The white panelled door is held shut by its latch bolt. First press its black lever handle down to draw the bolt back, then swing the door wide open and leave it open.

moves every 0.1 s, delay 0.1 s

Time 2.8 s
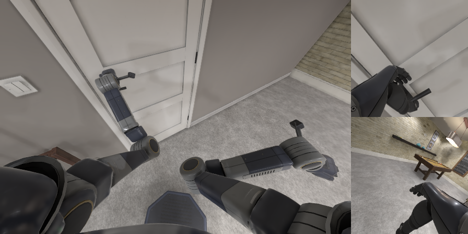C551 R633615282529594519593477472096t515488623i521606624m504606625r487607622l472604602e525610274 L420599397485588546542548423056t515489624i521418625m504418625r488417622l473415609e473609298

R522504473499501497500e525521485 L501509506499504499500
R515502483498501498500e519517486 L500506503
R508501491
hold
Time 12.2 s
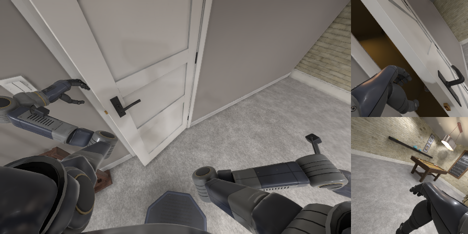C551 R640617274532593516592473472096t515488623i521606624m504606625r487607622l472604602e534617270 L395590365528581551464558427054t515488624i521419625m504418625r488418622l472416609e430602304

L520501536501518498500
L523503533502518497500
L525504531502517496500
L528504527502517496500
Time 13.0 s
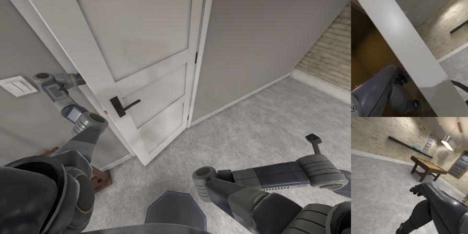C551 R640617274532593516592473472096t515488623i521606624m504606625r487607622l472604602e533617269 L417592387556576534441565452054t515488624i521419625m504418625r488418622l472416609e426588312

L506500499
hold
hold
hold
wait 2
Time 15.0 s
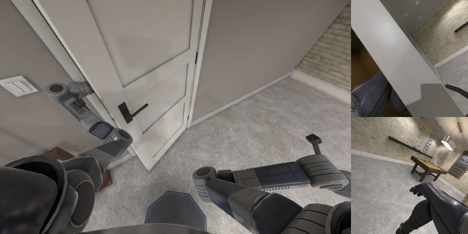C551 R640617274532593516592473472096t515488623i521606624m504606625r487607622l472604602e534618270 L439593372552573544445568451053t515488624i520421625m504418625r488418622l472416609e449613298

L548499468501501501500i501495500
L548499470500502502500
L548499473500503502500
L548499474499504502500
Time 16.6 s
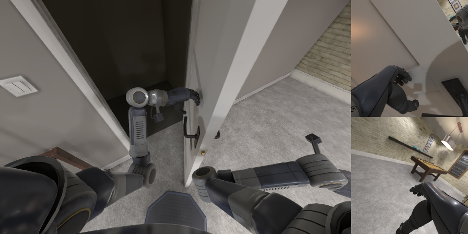C551 R640617274532593516592473472096t515488623i521606624m504606625r487607622l472604602e533617270 L527592341550585515420552470054t515488624i521420625m504418625r488418622l472416609e475620281

L553499503499507503500i500498500
L553499505499506502500
L552499507499505501500i500501500
L550499508500504501500i500501500m500498500
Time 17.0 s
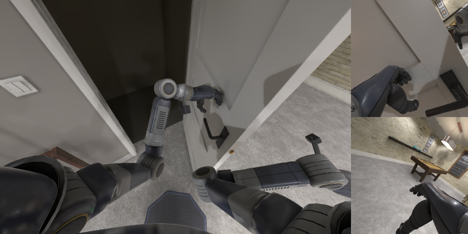C551 R640617274532593516592473472096t515488623i521606624m504606625r487607622l472604602e533617270 L551592343548588507415548477054t515488624i521418625m504420625r488418622l472416609e483613288

L547499509
L544499509501501499500
L539499509
L535499509502499498500
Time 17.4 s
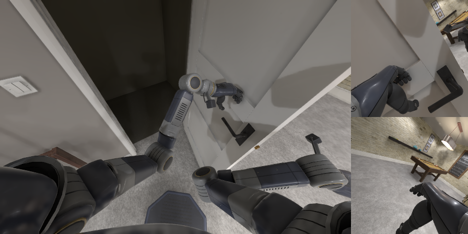C551 R640617274532593516592473472096t515488623i521606624m504606625r487607622l472604602e533617270 L572592347547588505414547481054t515488624i521419625m504418625r488418622l472416609e491605292

L531499509502497498500
L528499509502497498500
L524499508502497497500
L521499507502497497500
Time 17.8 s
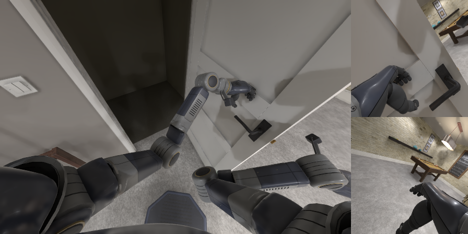C551 R640617274532593516592473472096t515488623i521606624m504606625r487607622l472604602e533617270 L586592351549587509416549479054t515488624i521419625m504418625r488418622l472416609e497599293

L518499506502497498500
L515498505502497498500
L511499504502497498500
L507499503
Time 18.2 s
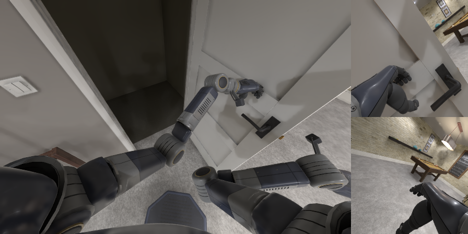C551 R640617274532593516592473472096t515488623i521606624m504606625r487607622l472604602e533617270 L595592354551585513418552477054t515488624i521419625m504418625r488418622l472416609e500596293

L505499502501498499500
L503499500
L501499499
hold
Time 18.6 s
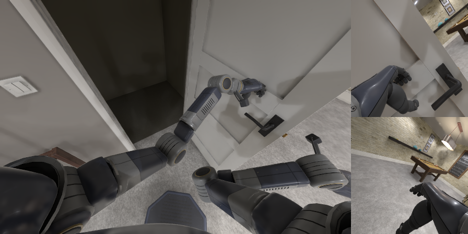C551 R640617274532593516592473472096t515488623i521606624m504606625r487607622l472604602e533617270 L597592355551585515419553476054t515488624i521419625m504418625r488418622l472416609e500595293

hold
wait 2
L497499499e502500497
L496499499
hold
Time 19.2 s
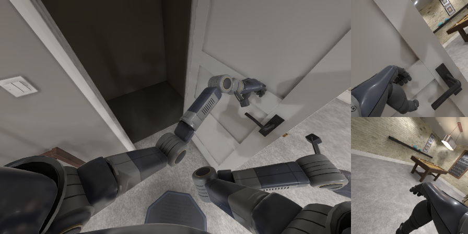C551 R640617274532593516592473472096t515488623i521606624m504606625r487607622l472604602e533617270 L597592355551584515419554476054t515488624i521419625m504418625r488418622l472416609e501595292

hold
L491500496t500503500i500497500m500498500r500497500l500497500
L482500490t500511500i500489500m500489500r500489500l501493499
L470499483t500519500i500481500m500481500r500483500l500487496
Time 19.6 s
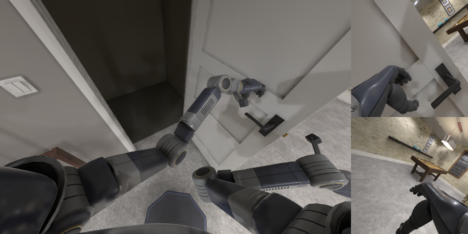C551 R640617274532593516592473472096t515488623i521606624m504606625r487607622l472604602e533617270 L594592354551585515419553475057t515489624i521417625m504417625r487417622l472414609e499599291

L459498477500500501500t500521499i500483500m500479500r500481500l500486494
L454499474l500489495
L456499475i500494499r500492499
L467500481499500501500
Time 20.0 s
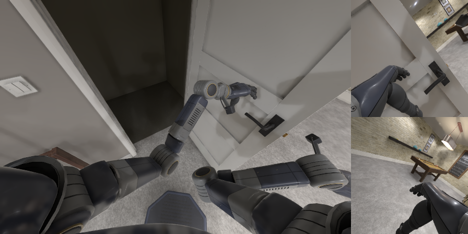C551 R640617274532593516592473472096t515488623i521606624m504606625r487607622l472604602e533617270 L577592345551585516419553475096t515511623i521397625m504394625r487396622l472398603e490611285

L479500487l500499499
L489500493r500499500l499498499
hold
hold
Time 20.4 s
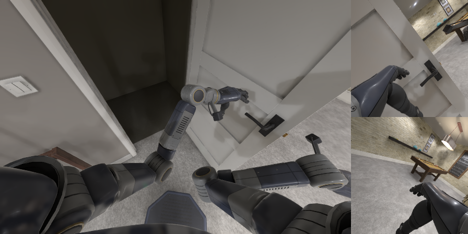C551 R640617274532593516592473472096t515488623i521606624m504606625r487607622l472604602e533617270 L569592340550585515419552475096t515512623i521394624m504394625r487393621l472396602e487614283

hold
hold
hold
hold
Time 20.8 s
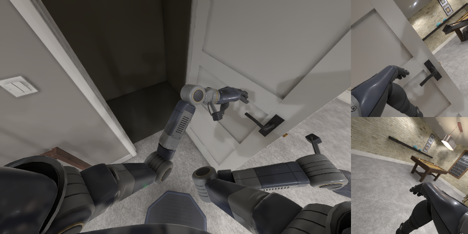C551 R640617274532593516592473472096t515488623i521606624m504606625r487607622l472604602e533617270 L569592340550585515418552475096t515512623i521394624m504394625r487393621l472395602e487614283

hold
hold
hold
hold
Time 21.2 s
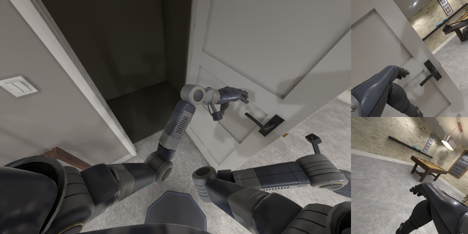C551 R640617274532593516592473472096t515488623i521606624m504606625r487607622l472604602e533617270 L569592340550585515418552475096t515512623i521394624m504394625r487393621l472395602e487614283

done
